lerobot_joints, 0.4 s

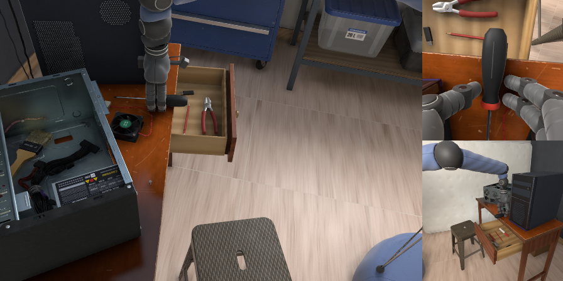R joints 112 75 -126 71 -81 5 30, 641 -888 704, -5 -7 -100, 56 82 -9, 33, tips 0 -28 177, 15 27 178, -15 27 178. Torso joints 491. Camera 1034 -144 1470, -42 -51 -75, -82 56 8
{"j1.pos": 112.4, "j2.pos": 74.6, "j3.pos": -125.5, "j4.pos": 71.5, "j5.pos": -80.8, "j6.pos": 5.1, "j7.pos": 29.9, "grip.pos": 21, "thumb_x.pos": 0.0, "thumb_y.pos": -28.5, "thumb_z.pos": 176.8, "index_x.pos": 15.2, "index_y.pos": 26.5, "index_z.pos": 178.1, "middle_x.pos": -15.2, "middle_y.pos": 26.7, "middle_z.pos": 178.2, "t1.pos": 490.6}

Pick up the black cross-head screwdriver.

{"j1.pos": 112.9, "j2.pos": 75.0, "j3.pos": -125.5, "j4.pos": 72.3, "j5.pos": -80.9, "j6.pos": 4.4, "j7.pos": 29.9, "grip.pos": 31, "thumb_x.pos": 0.0, "thumb_y.pos": -35.4, "thumb_z.pos": 176.8, "index_x.pos": 15.2, "index_y.pos": 36.5, "index_z.pos": 178.0, "middle_x.pos": -15.2, "middle_y.pos": 36.8, "middle_z.pos": 178.1, "t1.pos": 490.7}
